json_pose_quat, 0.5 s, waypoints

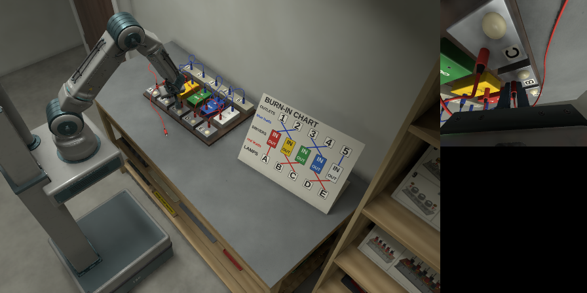R 541 67 67, 18 56 -81, -95 30 0, 11. Base. Camera -138 -1042 1164, 44 49 -75, 74 -67 -1
{"arm": {"position": [0.541, 0.067, 0.067], "rotation": [0.251, -0.561, 0.768, 0.181], "gripper": 0.011}, "base": [0.000, 0.000, 0.000]}

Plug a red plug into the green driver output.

{"arm": {"position": [0.540, 0.064, 0.071], "rotation": [0.248, -0.561, 0.769, 0.181], "gripper": 0.028}, "base": [0.000, 0.000, -0.001]}
